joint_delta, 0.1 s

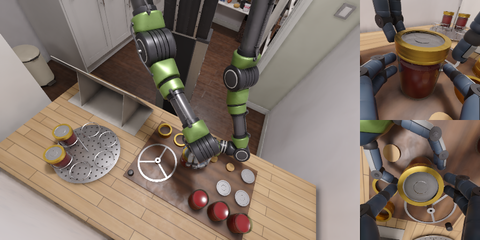R joints -48 36 37 25 -105 38, 389 195 110, 0 0 -100, 98 17 0, 76, tips 0 -47 146, 12 46 147, -12 47 147. L joints 41 7 37 50 -111 -50, 384 203 64, 61 -77 -21, -78 -62 0, 76, tips 0 47 146, 12 -46 147, -12 -46 147. Torso joints 807. Base. Camera 703 122 800, -56 -2 -83, -26 95 15

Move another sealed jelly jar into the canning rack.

R499498503500499501482t500509500i500493500m500493500 L503501496497500496484t500493500i500510500m500504500 B500500500
